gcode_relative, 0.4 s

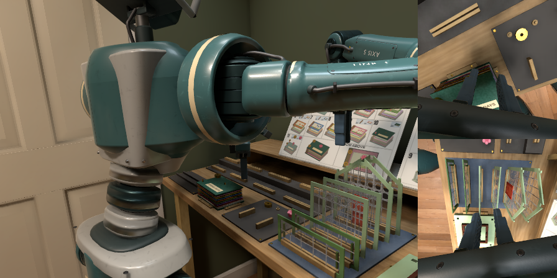R 347 -290 259, 0 -1 -100, 100 1 0, 22. L 391 43 98, 0 0 -100, -80 -61 0, 32. Base. Camera -300 -516 409, 68 71 -20, 71 -70 -7

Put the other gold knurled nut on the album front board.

T2 G91 G1 X0.5 Y-65.1 Z-30.7 A-0.4 B0.1 C43.3 S31.6
